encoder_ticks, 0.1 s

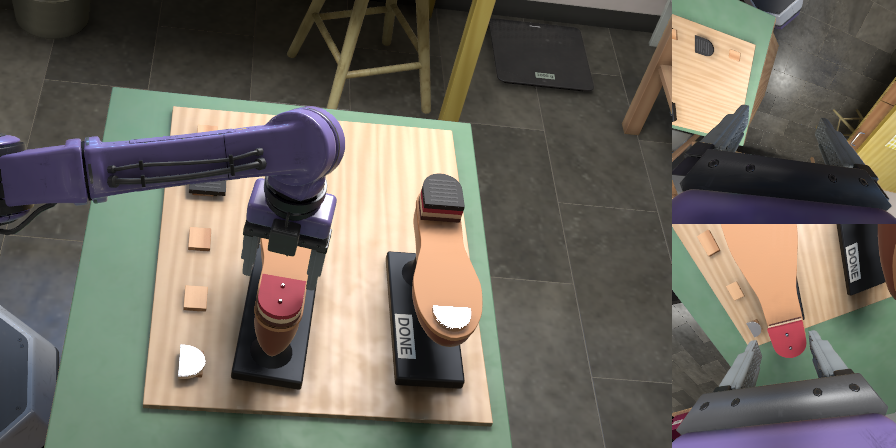R joints 147 42 31 63 90 119 -109, 547 -438 211, 0 0 -100, 94 -33 0, 67. L joints 144 1 22 32 46 -149 72, 556 187 354, 0 0 -100, 0 100 0, 94. Torso joints 653. Base. Camera 324 -1273 1250, 21 64 -74, 98 -16 14
3715,2521,2395,2764,3074,3399,811,67,3682,2061,2303,2415,2566,356,2873,94,653,0,0,2048

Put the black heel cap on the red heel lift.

3751,2490,2426,2823,3087,3422,1002,73,3682,2061,2303,2416,2565,357,2872,94,653,0,0,2048
